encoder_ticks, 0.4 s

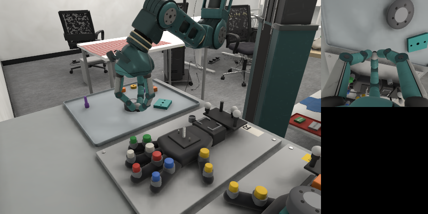R joints -57 13 104 -19 -81 -154, 340 335 63, 0 0 -100, -89 -47 0, 12, tips 0 -15 152, 13 8 152, -11 7 152. Torso joints 717. Base. Camera 211 845 332, 12 -88 -47, -99 -12 -3
1401,2195,3230,1837,1129,297,12,0,-15,152,13,8,152,-11,7,152,717,0,0,2048

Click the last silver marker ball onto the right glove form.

1265,2153,3411,1807,977,292,0,0,-7,148,2,1,145,0,0,145,717,0,0,2048
